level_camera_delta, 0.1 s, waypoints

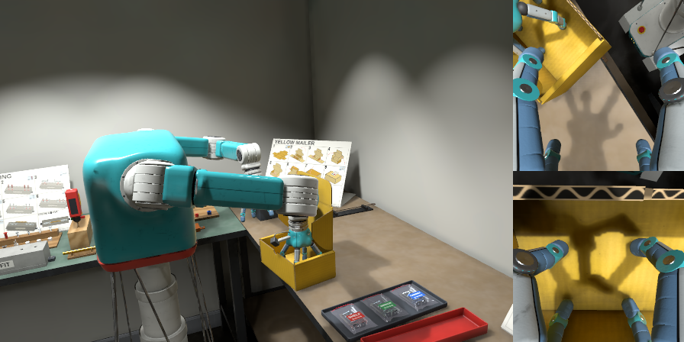R 90 619 1141, 2 100 1, 31 -1 95, 80, tips 0 -47 123, 49 0 124, 0 46 124, -50 0 124. L -22 499 1296, 14 94 -30, -89 -1 -45, 126, tips 0 73 123, 73 0 123, 0 -73 123, -73 0 123. Base. Camera 1461, -2 26 97, 100 8 0

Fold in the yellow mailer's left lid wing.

R510493529504500490499t500500500i499500500m500500499r503500500 L499500500500500500500t500500500i500500500m500500500r500500500 B500500499
